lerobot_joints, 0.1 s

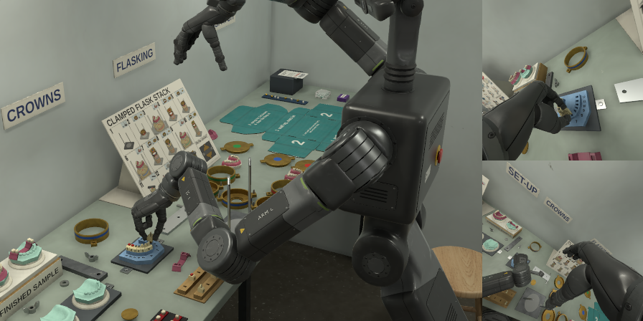R joints 128 4 -83 79 -91 98 -105, 431 73 510, 0 -1 -100, 100 0 0, 96, tips 15 -12 123, 21 106 124, 4 106 125, -13 107 122, -28 104 102. L joints 43 21 -49 91 9 -93 62, 543 162 64, -2 7 -100, -92 -39 -1, 4, tips 16 -33 124, 16 -58 125, 7 -45 63, -10 -43 56, -22 -42 51. Torso joints 383. Base. Camera -288 1313 944, 40 -81 -43, -90 -44 0
{"right_j1.pos": 127.6, "right_j2.pos": 4.0, "right_j3.pos": -82.7, "right_j4.pos": 78.7, "right_j5.pos": -91.0, "right_j6.pos": 97.6, "right_j7.pos": -105.4, "right_grip.pos": 100, "right_thumb_x.pos": 14.9, "right_thumb_y.pos": -12.0, "right_thumb_z.pos": 123.1, "right_index_x.pos": 21.1, "right_index_y.pos": 105.6, "right_index_z.pos": 124.2, "right_middle_x.pos": 3.9, "right_middle_y.pos": 106.3, "right_middle_z.pos": 125.3, "right_ring_x.pos": -12.6, "right_ring_y.pos": 106.7, "right_ring_z.pos": 121.6, "right_little_x.pos": -28.2, "right_little_y.pos": 104.4, "right_little_z.pos": 102.2, "left_j1.pos": 42.9, "left_j2.pos": 20.9, "left_j3.pos": -48.8, "left_j4.pos": 90.6, "left_j5.pos": 8.6, "left_j6.pos": -93.5, "left_j7.pos": 62.5, "left_grip.pos": 4, "left_thumb_x.pos": 15.5, "left_thumb_y.pos": -33.0, "left_thumb_z.pos": 124.1, "left_index_x.pos": 16.1, "left_index_y.pos": -58.2, "left_index_z.pos": 125.4, "left_middle_x.pos": 6.8, "left_middle_y.pos": -44.9, "left_middle_z.pos": 62.5, "left_ring_x.pos": -9.9, "left_ring_y.pos": -43.2, "left_ring_z.pos": 55.7, "left_little_x.pos": -21.8, "left_little_y.pos": -41.7, "left_little_z.pos": 50.9, "t1.pos": 383.1, "forward.pos": 0.0, "left.pos": 0.0, "turn_left.pos": 0.0}

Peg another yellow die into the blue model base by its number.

{"right_j1.pos": 127.6, "right_j2.pos": 4.0, "right_j3.pos": -82.7, "right_j4.pos": 78.7, "right_j5.pos": -91.0, "right_j6.pos": 97.6, "right_j7.pos": -105.4, "right_grip.pos": 100, "right_thumb_x.pos": 14.9, "right_thumb_y.pos": -12.0, "right_thumb_z.pos": 123.1, "right_index_x.pos": 21.1, "right_index_y.pos": 105.6, "right_index_z.pos": 124.3, "right_middle_x.pos": 3.9, "right_middle_y.pos": 106.3, "right_middle_z.pos": 125.3, "right_ring_x.pos": -12.6, "right_ring_y.pos": 106.7, "right_ring_z.pos": 121.6, "right_little_x.pos": -28.2, "right_little_y.pos": 104.3, "right_little_z.pos": 102.2, "left_j1.pos": 42.5, "left_j2.pos": 20.8, "left_j3.pos": -48.9, "left_j4.pos": 90.2, "left_j5.pos": 8.2, "left_j6.pos": -93.0, "left_j7.pos": 62.9, "left_grip.pos": 0, "left_thumb_x.pos": 17.0, "left_thumb_y.pos": -44.1, "left_thumb_z.pos": 120.9, "left_index_x.pos": 17.8, "left_index_y.pos": -47.0, "left_index_z.pos": 121.5, "left_middle_x.pos": 6.8, "left_middle_y.pos": -45.0, "left_middle_z.pos": 62.5, "left_ring_x.pos": -10.3, "left_ring_y.pos": -42.7, "left_ring_z.pos": 55.8, "left_little_x.pos": -21.4, "left_little_y.pos": -41.6, "left_little_z.pos": 51.2, "t1.pos": 383.2, "forward.pos": 0.0, "left.pos": 0.0, "turn_left.pos": 0.0}
